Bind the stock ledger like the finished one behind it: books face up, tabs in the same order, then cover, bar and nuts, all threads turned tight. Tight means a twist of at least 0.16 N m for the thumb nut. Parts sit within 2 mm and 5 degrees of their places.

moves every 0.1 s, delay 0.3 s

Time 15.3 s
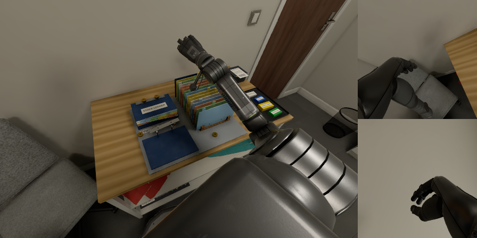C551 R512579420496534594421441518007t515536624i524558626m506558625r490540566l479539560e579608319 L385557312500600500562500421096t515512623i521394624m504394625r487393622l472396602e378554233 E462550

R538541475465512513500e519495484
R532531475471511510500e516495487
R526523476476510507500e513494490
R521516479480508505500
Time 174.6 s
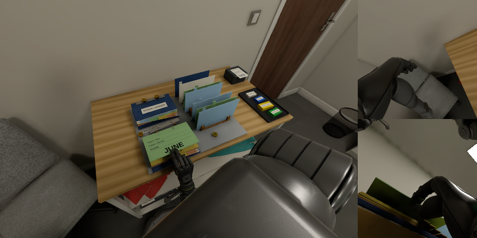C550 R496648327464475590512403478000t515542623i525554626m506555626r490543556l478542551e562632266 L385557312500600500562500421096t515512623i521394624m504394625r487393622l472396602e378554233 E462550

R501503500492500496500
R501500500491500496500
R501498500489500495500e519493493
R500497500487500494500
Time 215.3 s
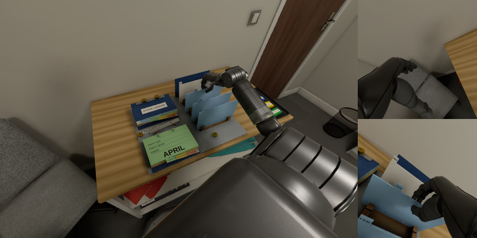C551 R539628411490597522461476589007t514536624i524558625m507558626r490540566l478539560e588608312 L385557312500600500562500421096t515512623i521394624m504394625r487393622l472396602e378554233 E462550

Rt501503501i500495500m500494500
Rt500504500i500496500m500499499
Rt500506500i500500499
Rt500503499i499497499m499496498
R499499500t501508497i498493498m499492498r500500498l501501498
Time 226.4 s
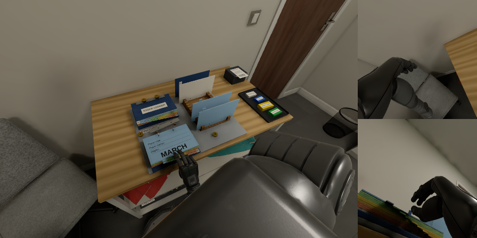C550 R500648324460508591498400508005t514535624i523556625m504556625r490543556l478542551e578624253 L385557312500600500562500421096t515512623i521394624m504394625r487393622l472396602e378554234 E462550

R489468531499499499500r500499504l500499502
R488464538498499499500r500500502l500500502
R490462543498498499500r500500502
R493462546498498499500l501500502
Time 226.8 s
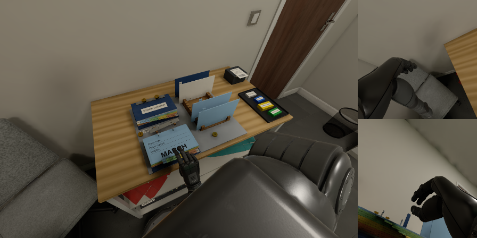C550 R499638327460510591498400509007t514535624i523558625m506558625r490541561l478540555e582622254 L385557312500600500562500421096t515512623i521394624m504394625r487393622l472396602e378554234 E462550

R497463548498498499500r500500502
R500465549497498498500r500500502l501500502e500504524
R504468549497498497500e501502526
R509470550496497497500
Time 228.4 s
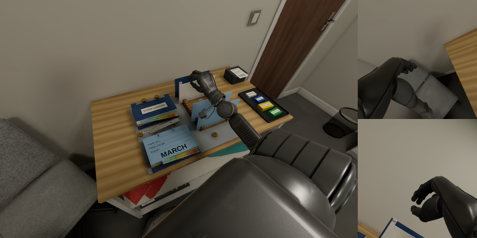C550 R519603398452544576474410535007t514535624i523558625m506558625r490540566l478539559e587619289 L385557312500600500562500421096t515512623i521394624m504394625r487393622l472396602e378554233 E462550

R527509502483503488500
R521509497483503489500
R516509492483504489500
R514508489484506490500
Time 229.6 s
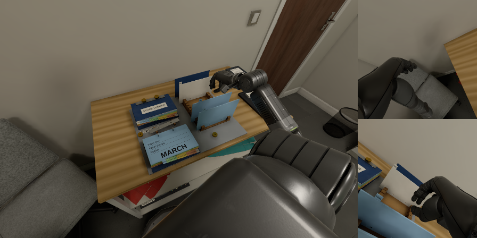C551 R546615396486594530458467585007t514535624i523558625m506558625r490540566l478539559e598607299 L385557312500600500562500421096t515512623i521394624m504394625r487393622l472396602e378554233 E462550

hold
hold
hold
hold
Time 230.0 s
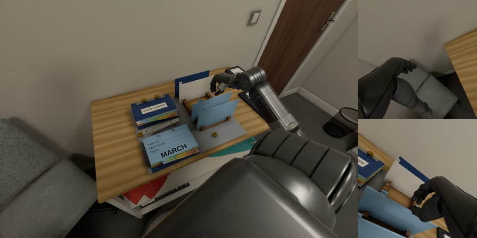C551 R547617394491597522462476589007t514535624i523558625m506558625r490540566l478539559e599605300 L385557312500600500562500421096t515512623i521394624m504394625r487393622l472396602e378554233 E462550

R499498498
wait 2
R499499499
hold
R499499499
R499504498
R499513498
R499519498
R499518498
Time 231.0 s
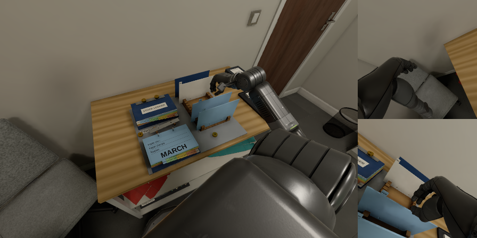C551 R546616393490597522461476589007t514535624i523558625m506558625r490540566l478539559e599605300 L385557312500600500562500421096t515512623i521394624m504394625r487393622l472396602e378554233 E462550

R499514498
R500511499
R500509499
R500508499
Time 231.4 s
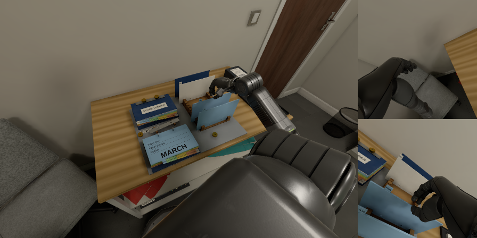C551 R546624393490597522461476589007t514535624i523558625m506558625r490540566l478539559e597608297 L385557312500600500562500421096t515512623i521394624m504394625r487393622l472396602e378554233 E462550

R499506499
hold
hold
hold
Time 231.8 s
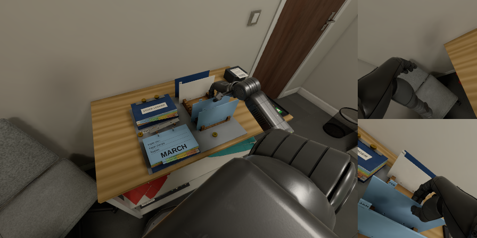C551 R546627393490597522461476589007t514535624i523558625m506558625r490540566l478539559e597609296 L385557312500600500562500421096t515512623i521394624m504394625r487393622l472396602e378554233 E462550

Rt501503501i501496500m500495500
hold
Rt500504500i500495500m500495500
Rt500506500i500495500m500496500
Rt501508497i499497499m500497498r500500499
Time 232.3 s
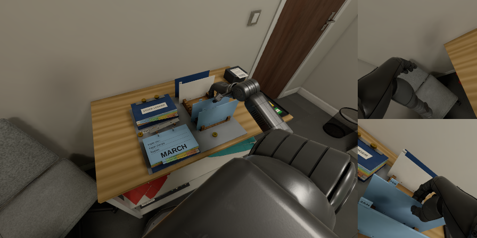C550 R546628393490597522461476589006t515536624i524557625m506557625r490540566l478539559e597610295 L385557312500600500562500421096t515512623i521394624m504394625r487393622l472396602e378554233 E462550

Rt502515494i498495497m499494496r500500497l501500498
Rt502521491i497492496m499491494
Rt502519492r500500497l501500497
R499498500i498491496m499490495r500500497
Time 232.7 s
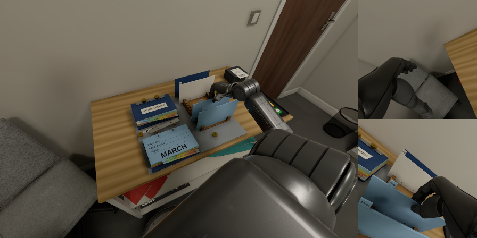C550 R546628393490597522461476589000t515538625i524553626m506553626r490540566l478539559e597610295 L385557312500600500562500421096t515512623i521394624m504394625r487393622l472396602e378554233 E462550

R499498501r500500497l501500498
R498492501r500500497l500500498
R499483500
R499472499r500501497l500500498
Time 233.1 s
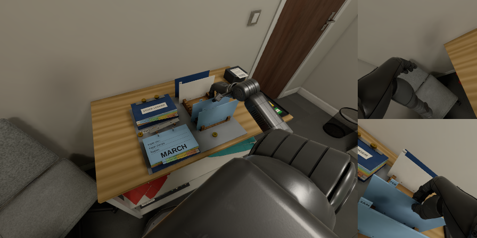C551 R546628393490597522461476589000t514540624i523553625m505553625r490540561l479540556e597610296 L385557312500600500562500421096t515512623i521394624m504394625r487393622l472396602e378554233 E462550

R500466499
R499458499r500501498l500501498
R499449499
R499442499
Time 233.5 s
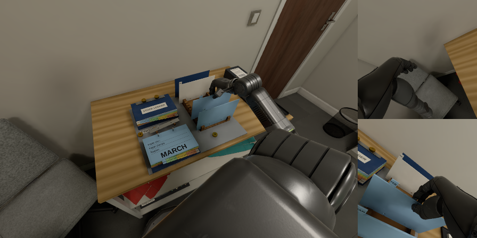C551 R546621393490597522461476589000t514540624i523553625m505553625r490540558l479540553e597608298 L385557312500600500562500421096t515512623i521394624m504394625r487393622l472396602e378554233 E462550

R500438499r500501499l500501499
R499442500501499501500
R499447501503499501500
R498460504508498503500r499502499
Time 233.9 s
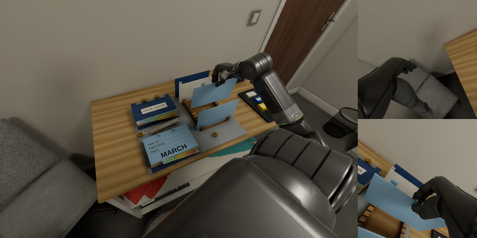C551 R546602393491597522461476589000t515540624i523553625m505553625r490541557l478541552e600601305 L385557312500600500562500421096t515512623i521394624m504394625r487393622l472396602e378554233 E462550

R497476508514496505500
R496489510517495507500
R495493510519495508500
R494493509520496509500
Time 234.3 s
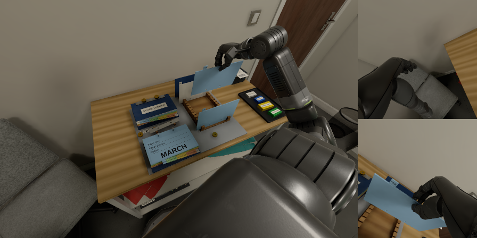C551 R545583396486594531460466585000t515540624i523553625m505553625r490543556l478542551e600594313 L385557312500600500562500421096t515512623i521394624m504394625r487393622l472396602e378555233 E462550

R492493508520496509500
R490493507519497509500
R488494506519497510500
R487496504519498510500
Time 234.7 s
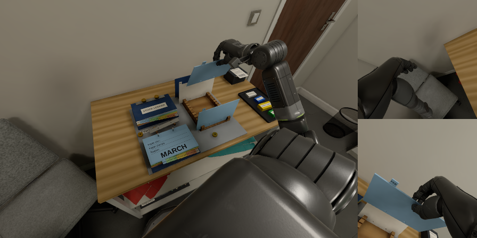C551 R542580401473580553460441570000t515540624i523553625m505553625r490543556l478542551e595605307 L385557312500600500562500421096t515512623i521394624m504394625r487393622l472396602e378555233 E462550

R485496502519498511500
R481497499518499511500
R477497496519500511500
R472499491519500511500
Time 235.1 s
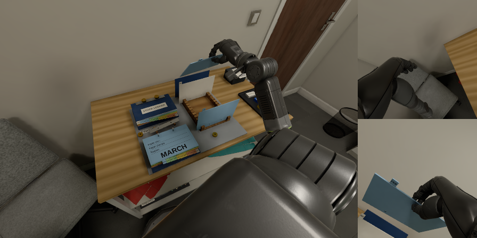C551 R538578404463563568466423554000t515540624i523553625m505553625r490543556l478542551e590612303 L385557312500600500562500421096t515512623i521394624m504394625r487393622l472396602e378554233 E462550

R468502485519501511500
R463506477518502511500
R459510469517503510500t501518493
R457514461515503509500
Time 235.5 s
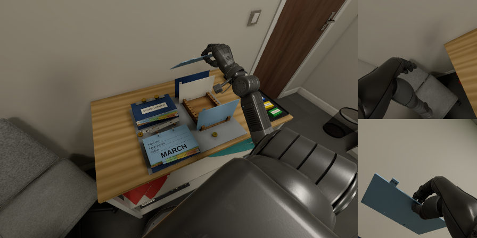C551 R528577403455538581479408532000t515540624i523553625m505553625r490543556l478542551e582621297 L385557312500600500562500421096t515512623i521394624m504394625r487393622l472396602e378554233 E462550

R460518457512502507500
R464521455510502506500
R467525453508502505500
R472527453506502504500e500502468
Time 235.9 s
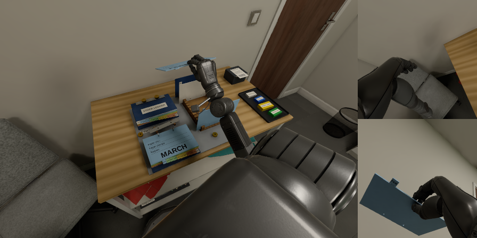C550 R511582389456512589493401510000t514540624i523553625m505553625r490543556l478542551e571629282 L385557312500600500562500421096t515512623i521394624m504394625r487393622l472396602e378554233 E462550

R475530452504501502500e505499469
R479533452503500502500e507496470
R484535453503500502500e511493476
R488538454503500501500e516492482
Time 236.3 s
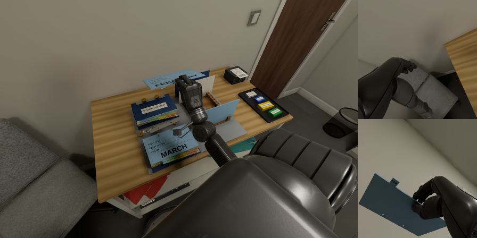C550 R500590372458502591499400502000t514540624i523553625m505553625r490543556l478542551e569631272 L385557312500600500562500421096t515512623i521394624m504394625r487393622l472396602e378554233 E462550

R492541455502500500500e515492484
R496543457501500500500
R499545458501500500500e511493488
R503544461e512493496
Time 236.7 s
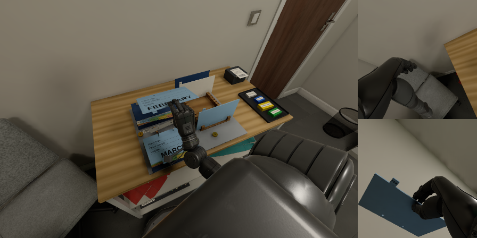C550 R494606352459498591501400498000t514540624i523553625m505553625r490543556l478542551e574628260 L385557312500600500562500421096t515512623i521394624m504394625r487393622l472396602e378554233 E462550

R507543465501499500500e510495497
R509538472e504497495
R508532479e501499495
R506520487500500500500e499499497
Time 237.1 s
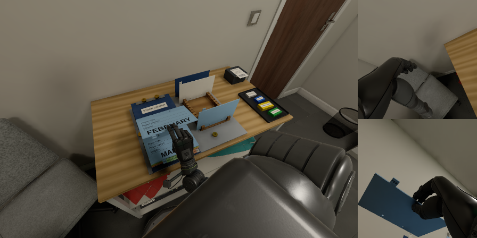C550 R494621337460497592501400497000t514540624i523553625m505553625r490543556l478542551e577626256 L385557312500600500562500421096t515512623i521394624m504394625r487393622l472396602e378554234 E462550

R503509494
hold
R500500501
hold
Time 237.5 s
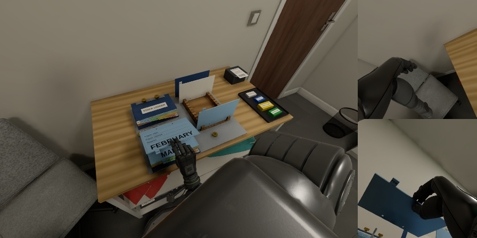C550 R497632329460496591502400496000t514540624i523553625m505553625r490543556l478542551e577625254 L385557312500600500562500421096t515512623i521394624m504394625r487393622l472396602e378554233 E462550

hold
hold
R501500501
R501500502
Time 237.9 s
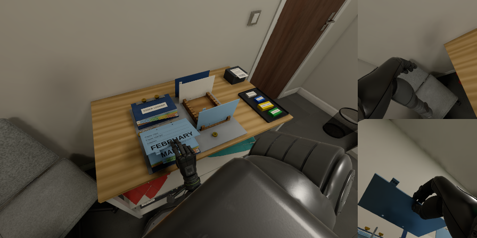C550 R497632329460496591502400497000t514540624i523553625m505553625r490543556l478542551e577625254 L385557312500600500562500421096t515512623i521394624m504394625r487393622l472396602e378554233 E462550

hold
R500500501
hold
hold
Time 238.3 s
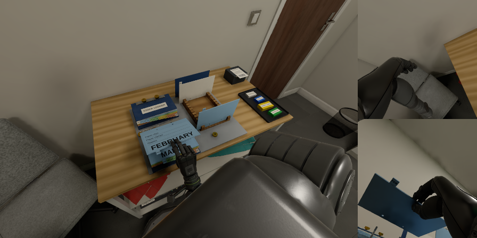C550 R497632330460496591502400497000t514540624i523553625m505553625r490543556l478542551e577625254 L385557312500600500562500421096t515512623i521394624m504394625r487393622l472396602e378554233 E462550

R500505500503500501500
R501511500505500501500
R501517499507500502500
R501519499508501502500
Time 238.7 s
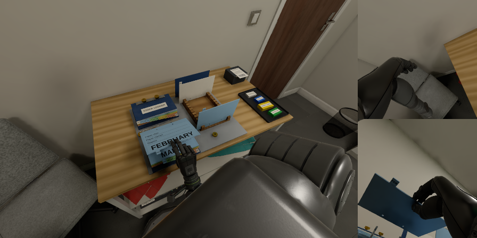C550 R497633330460495591502400496000t514540624i523553625m505553625r490543556l478542551e577625254 L385557312500600500562500421096t515512623i521394624m504394625r487393622l472396602e378554233 E462550

R500518499508501502500e486509515
R500516500506500502500e489507517
R500512500504500501500e493505515
R501509501e496503511
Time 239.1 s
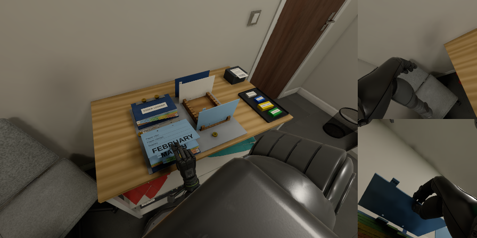C550 R497639329460486591504401487000t514540624i523553625m505553625r490543556l478542551e573628258 L385557312500600500562500421096t515512623i521394624m504394625r487393622l472396602e378554233 E462550

R501507500e497502507
R501507500
R499505499
R499505499t500517493m500490494
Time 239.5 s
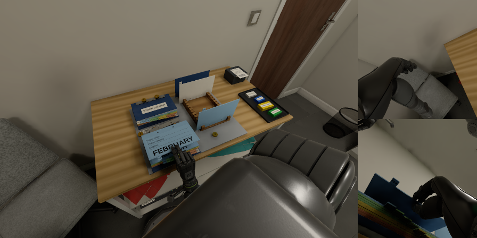C550 R497644329461481590505402482000t514540624i523553625m505553625r490543556l478542551e570630263 L385557312500600500562500421096t515512623i521394624m504394625r487393622l472396602e378554233 E462550

R500503499
R502504501
R502504501
R500504500
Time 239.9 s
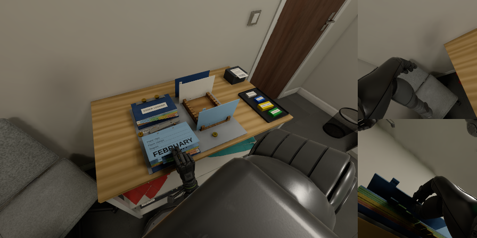C550 R497646329461481590505402482000t514540624i523553625m505553625r490543556l478542551e568630264 L385557312500600500562500421096t515512623i521394624m504394625r487393622l472396602e378554233 E462550

R499504500498500499500
R499504500496500498500
R500503500493500497500
R501501500491500496500
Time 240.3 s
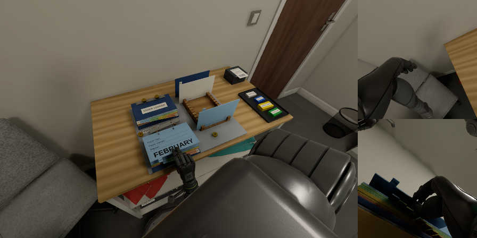C550 R498648329461482590505402482000t514540624i523553625m505553625r490543556l478542551e568631265 L385557312500600500562500421096t515512623i521394624m504394625r487393622l472396602e378554233 E462550

R501500500489500495500
R501498500488500495500
R501497500489500495500
R501498500491500496500
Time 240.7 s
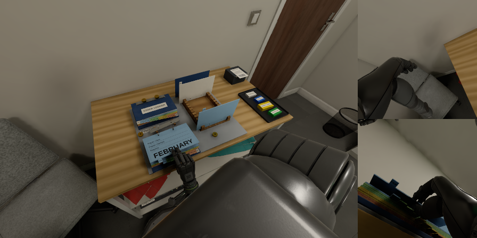C550 R497649329460495591500400494000t514540624i523553625m505553625r490543556l478542551e572629261 L385557312500600500562500421096t515512623i521394624m504394625r487393622l472396602e378554233 E462550

R500499500
R500499500498500499500
hold
hold
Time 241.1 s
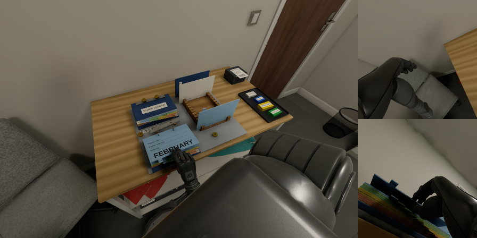C550 R497649329460508591495400507000t514540624i523553625m505553624r490543556l478542551e576626257 L385557312500600500562500421096t515512623i521394624m504394625r487393622l472396602e378554233 E462550

R500498500t501513495i499493497m500493496
Rt500505499i500498499m500497499
R500498500t500499500i500501500m500501500
Ri500502500m500502500
R501498498t500499499i500502500m500502500
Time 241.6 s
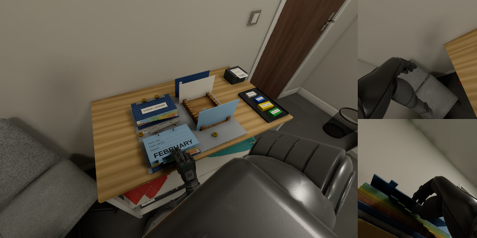C550 R497649329460509591494400507000t514540624i523553625m505552624r490543556l478542551e576626257 L385557312500600500562500421096t515512623i521394624m504394625r487393622l472396602e378554233 E462550

R502498496t500499500i500502500m500502500
R504499493t500499500
R505499490
R505499488
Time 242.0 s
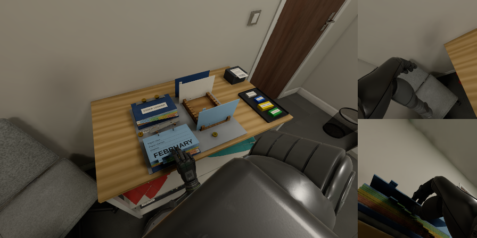C550 R497649329460509591494400507002t514537624i523555625m505555625r490543556l478542551e577626256 L385557312500600500562500421096t515512623i521394624m504394625r487393622l472396602e378554233 E462550

R505496488
R505490490t500501499
R504482493m500501500r500498502l500499502
R498476505t501499500i500501500m501502500r500499504l501498503
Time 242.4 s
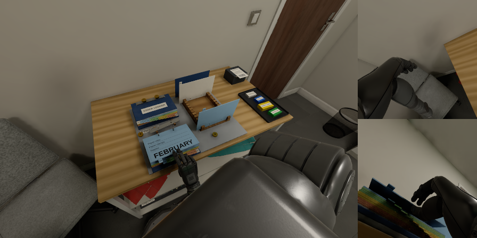C550 R499648325460509591494400507005t513536624i523556625m505556625r490543556l478542551e578624254 L385557312500600500562500421096t515512623i521394624m504394625r487393622l472396602e378554233 E462550

R493472518r501497504l501498505
R489466530499499500500i500502501m501501501r500499506l500500504e504501512
R489462536r500500504l500500502e503502515
R490459540499499500500r500500504l500500502e501504516
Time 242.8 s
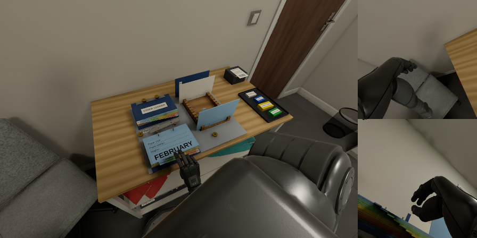C550 R500642323460509591494400507005t514537624i523556625m505557625r490542558l478540553e581622252 L385557312500600500562500421096t515512623i521394624m504394625r487393622l472396602e378554234 E462550

R493459542499499500500e499505516
R496460544498499499500r500500502l501500502e499505517
R500461545498498499500
R505462546497498499500r500500501
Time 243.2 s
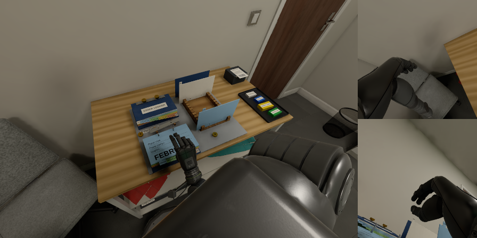C550 R496628336459510591494401508007t514536624i523558626m506558626r490540564l478540557e582623256 L385557312500600500562500421096t515512623i521394624m504394625r487393622l472396602e378554233 E462550

R510465547496498499500
R516468548495498498500
R521472548495497498500
R529476547494497498500
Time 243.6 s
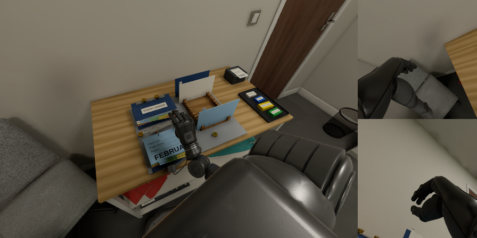C550 R495613354457513589492401511007t515536624i523558626m506558626r490540566l479540559e582624264 L385557312500600500562500421096t515512623i521394624m504394625r487393622l472396602e378554233 E462550

R534481546492497497500e512492522
R541486543490497495500e517489519
R545491539489496494500e518487516
R549498533487496493500e510493507
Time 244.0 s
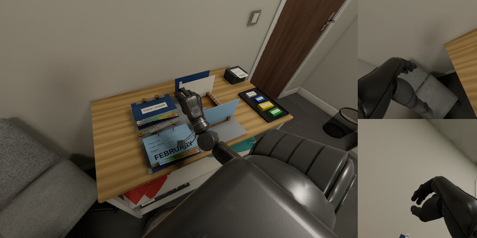C550 R505601374453522586489402519007t515536624i523558626m506558626r490540566l479540559e584623274 L385557312500600500562500421096t515512623i521394624m504394625r487393622l472396602e378554233 E462550

R550503526485497492500e504497502
R548508517484498491500e505497500
R545511510483499490500
R538512503482500489500
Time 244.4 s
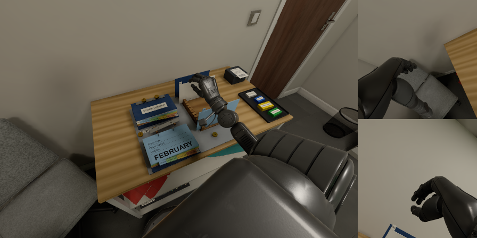C550 R522599389451539578479408533007t515536624i523558626m506558626r490540566l479540559e590620279 L385557312500600500562500421096t515512623i521394624m504394625r487393622l472396602e378554233 E462550

R531512499483501489500
R525512495483502489500
R521512492483503489500
R517511489483504489500
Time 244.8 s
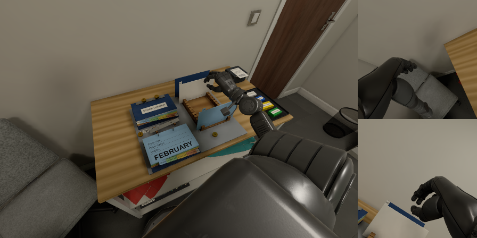C550 R537603392456560567468420550007t515536624i523558626m506558626r490540566l479540559e594616279 L385557312500600500562500421096t515512623i521394624m504394625r487393622l472396602e378554233 E462550

R514510488483504489500
R511510487483505490500
R508509486483505490500
R506509486484506491500
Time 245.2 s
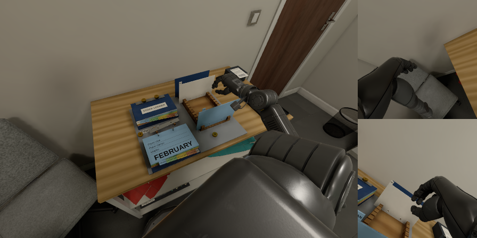C550 R547609389468579552460439568007t515536624i523558626m506558626r490540566l479540559e598612280 L385557312500600500562500421096t515512623i521394624m504394625r487393622l472396602e378554233 E462550

R505507487486506492500
R503506489489505494500
R501503492491503495500
R500501495
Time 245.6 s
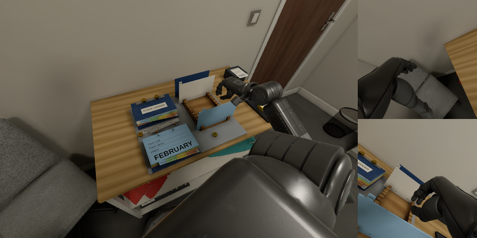C550 R551614383482592534459462583007t515536624i523558626m506558626r490540566l479540559e602608282 L385557312500600500562500421096t515512623i521394624m504394625r487393622l472396602e378554233 E462550

R499500498498501499500
hold
hold
hold
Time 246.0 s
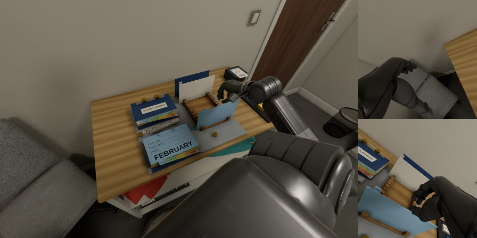C550 R553616380490597523461475589007t515536624i523558626m506558626r490540566l479540559e604605285 L385557312500600500562500421096t515512623i521394624m504394625r487393622l472396602e378554233 E462550

hold
R499498499
R498498498
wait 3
R500508499
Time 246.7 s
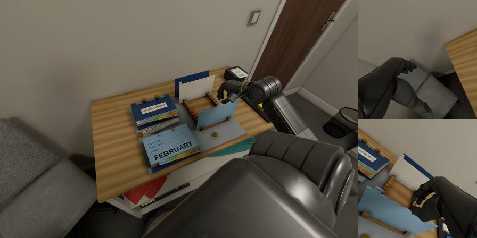C550 R553616379490597522461476589007t515536624i523558626m506558626r490540566l479540559e604605285 L385557312500600500562500421096t515512623i521394624m504394625r487393622l472396602e378554233 E462550

R500517498
R500520498
R500516499
R500513499
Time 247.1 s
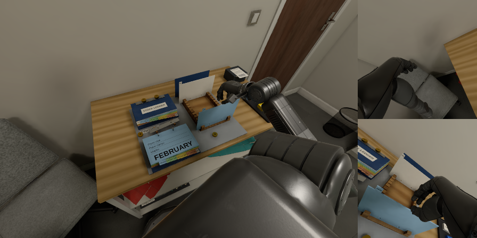C550 R553619379490597522461476589007t515536624i523558626m506558626r490540566l479540559e604606285 L385557312500600500562500421096t515512623i521394624m504394625r487393622l472396602e378554233 E462550

R500510499
R499508499
R499508499
R499505500
